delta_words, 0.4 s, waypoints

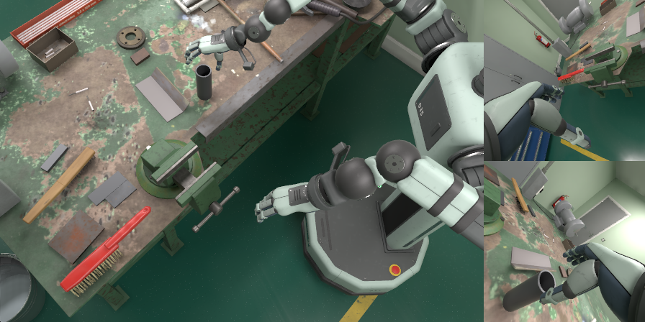R -64 994 792, -29 96 2, -96 -29 3, 76, tips 13 -5 104, 18 84 105, 3 84 105, -10 85 102. L 124 829 300, 0 100 0, 100 0 3, 81, tips 13 10 103, 18 -89 104, 3 -89 105, -11 -90 102. Camera 2002, 4 90 44, 100 -5 0

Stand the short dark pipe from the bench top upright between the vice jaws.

R right 1 down 49 near 1 tipaway 0 close 16t500509500i500492500m500491500r500491500 L right 0
